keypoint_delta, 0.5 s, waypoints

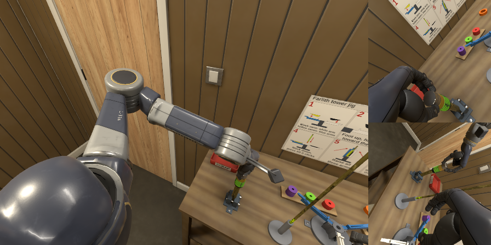R 422 449 83, 26 92 29, -74 0 67, 43, tips 15 18 124, 23 76 125, 6 76 125, -10 40 66, -22 39 60. L 203 477 315, 0 100 -1, -73 -1 -68, 24, tips 15 -28 124, 24 -66 125, 6 -66 125, -10 -42 56, -22 -42 51. Base. Camera 692, 0 63 78, 100 0 0

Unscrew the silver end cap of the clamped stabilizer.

R500500500504500497497500503t500500500i500500500m500500500l501500499 L500501501538499503461499499t502478492i498513496m500511496r500500500l501500500 B500500500
